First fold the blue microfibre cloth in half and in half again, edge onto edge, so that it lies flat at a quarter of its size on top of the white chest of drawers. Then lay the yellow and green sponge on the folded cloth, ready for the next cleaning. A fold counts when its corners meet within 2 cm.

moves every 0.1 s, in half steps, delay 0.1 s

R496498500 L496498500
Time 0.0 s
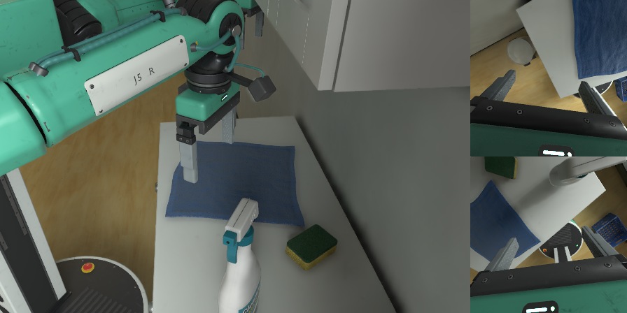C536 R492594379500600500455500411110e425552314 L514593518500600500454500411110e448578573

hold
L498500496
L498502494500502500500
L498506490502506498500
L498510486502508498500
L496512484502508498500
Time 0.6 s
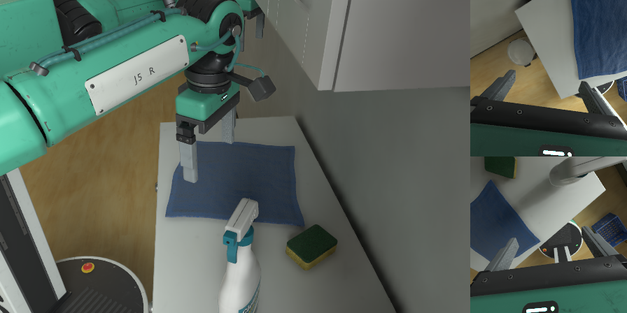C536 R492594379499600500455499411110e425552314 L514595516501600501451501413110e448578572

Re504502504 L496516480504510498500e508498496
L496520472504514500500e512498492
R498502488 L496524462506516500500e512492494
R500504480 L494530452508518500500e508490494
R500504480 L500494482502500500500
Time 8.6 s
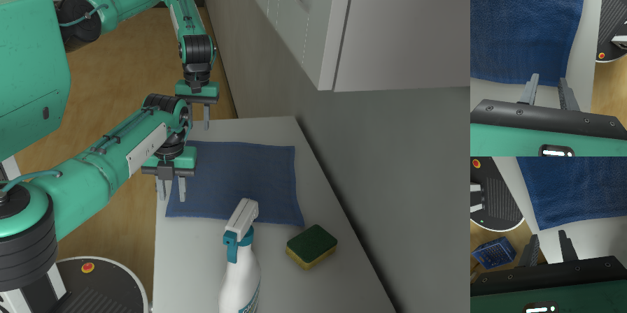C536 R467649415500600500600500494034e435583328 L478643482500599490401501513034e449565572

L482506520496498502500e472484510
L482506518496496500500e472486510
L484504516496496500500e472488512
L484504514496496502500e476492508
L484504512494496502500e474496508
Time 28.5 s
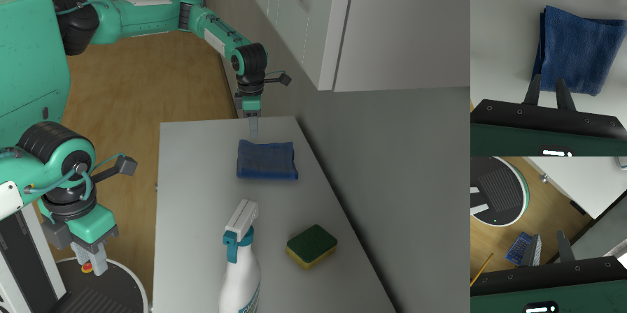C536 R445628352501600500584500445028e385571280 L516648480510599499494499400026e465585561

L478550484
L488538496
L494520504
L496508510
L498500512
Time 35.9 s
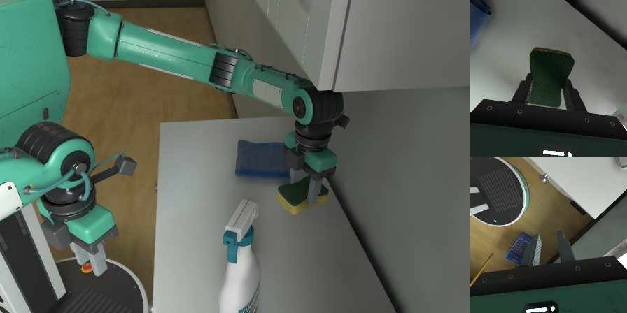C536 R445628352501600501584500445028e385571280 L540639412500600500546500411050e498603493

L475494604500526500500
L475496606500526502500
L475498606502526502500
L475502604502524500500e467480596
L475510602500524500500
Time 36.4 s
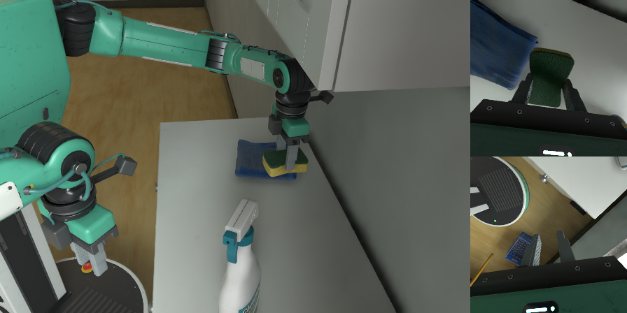C536 R445628352501600501584500445028e385571280 L533637440500600500524500403050e492602520

L475518602500526502500
L477532590500524502500
L481546576500522500500
L486554552500518500500
L492554530502514500500
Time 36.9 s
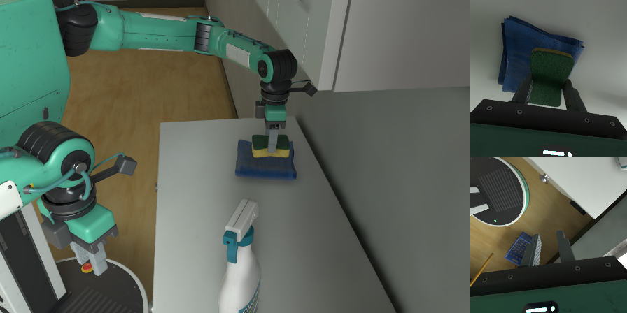C536 R445628352501600500584500445028e385571280 L527645465500600499501499400050e479597544

L496544514502508500500
L496528504
hold
hold
L498500500
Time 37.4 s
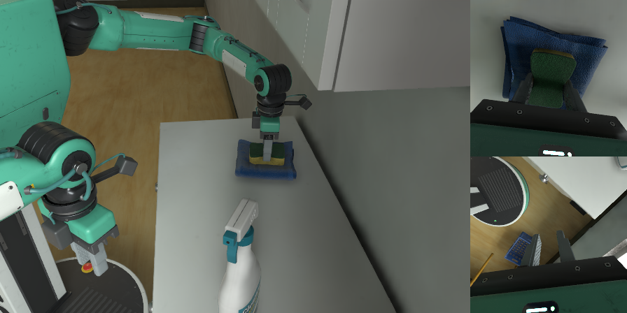C536 R445628352500600500584500445028e385571280 L526655469500600500494500400050e476598547

L498500500
hold
L498498500500500500535
L498496500
hold
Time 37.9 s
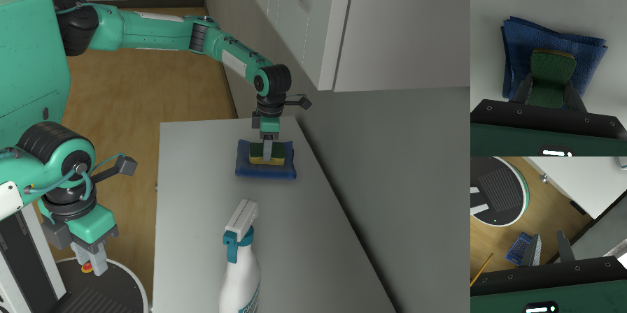C536 R445628352501600500584500445028e385571280 L526655469500600500495500400054e476598547

L498494500
L498486500
L496472500
L490450500
L482426500
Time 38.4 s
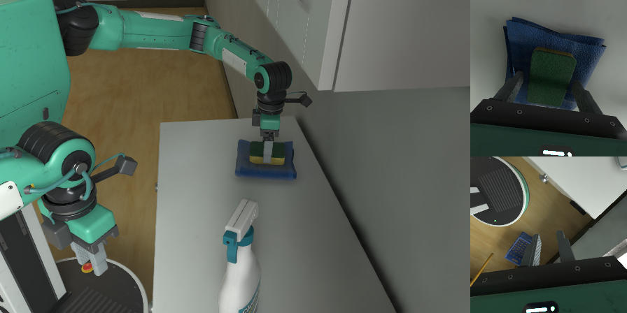C536 R445628352501600500584500445028e385571280 L526652469500600500495500400085e476597547

L466420502
L450430504
L446452506
L456472504
L472488502
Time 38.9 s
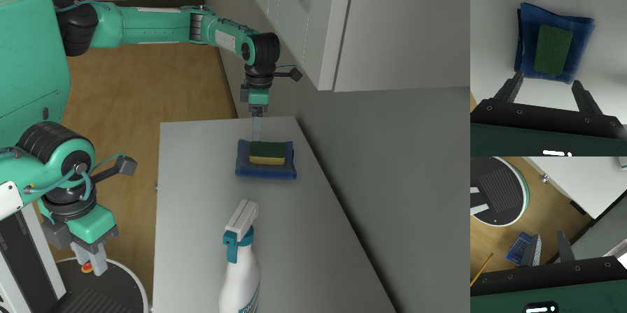C536 R445628352501600500584500445028e385571280 L516635470500600500495500400085e474592551

L488496500
hold
hold
hold
hold
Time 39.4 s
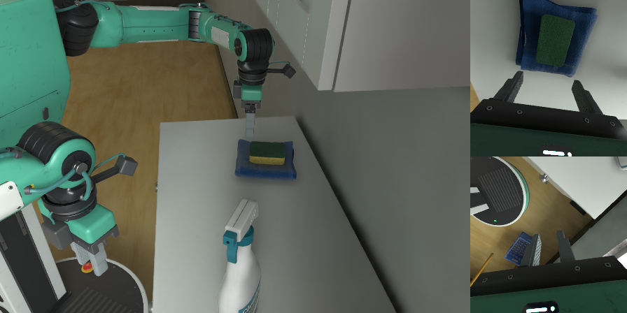C536 R445628352501600500584500445028e385571280 L513633470500600500495500400085e473591552

hold
L496498498
L496498496
hold
hold
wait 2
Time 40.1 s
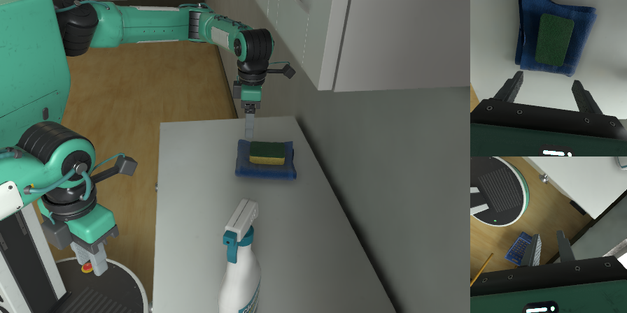C536 R445628352501600500584500445028e385571280 L513634469500600500495500400085e474591552

hold
hold
hold
hold
hold
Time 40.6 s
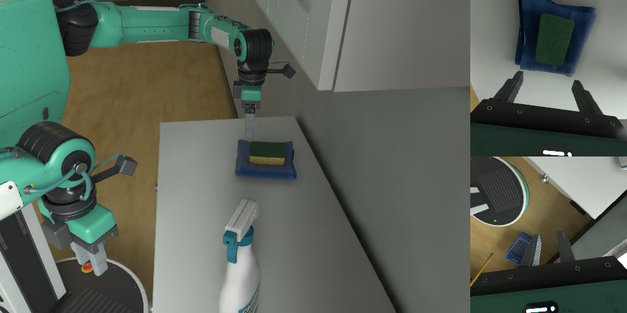C536 R445628352501600500584500445028e385571280 L513633469500600500495500400085e474591552

done
